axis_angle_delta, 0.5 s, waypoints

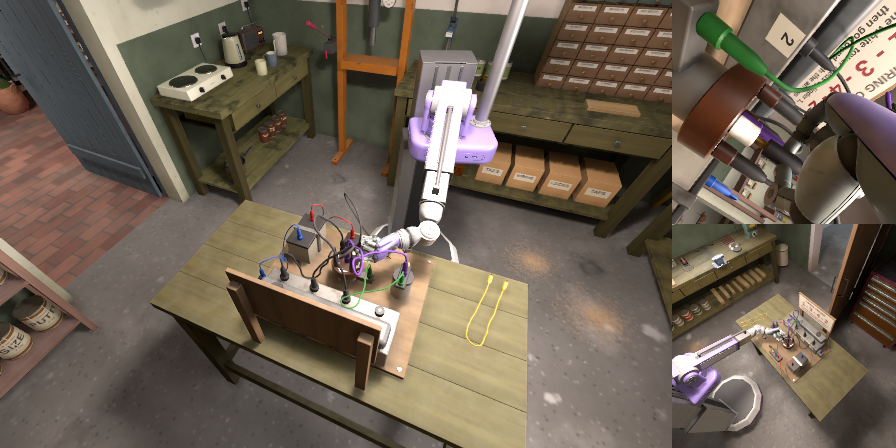R 629 -324 995, -30 -95 -4, 96 -30 -2, 0, tips 17 35 104, 19 60 105, 7 33 70, -8 29 64, -17 31 57. Base. Camera 1270 -298 1762, -69 -9 -72, -11 99 -2

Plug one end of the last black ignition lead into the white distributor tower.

position: -0.1 -0.1 -0.2; rotation: 0.65 0.73 -0.21 0.1; thumb: 0.0 1.1 -0.7; index: 0.3 -1.4 -0.9; middle: 0.0 0.0 0.0; ring: 0.0 0.0 -0.2; little: 0.1 0.0 0.1
base: 0.0 0.0 0.0
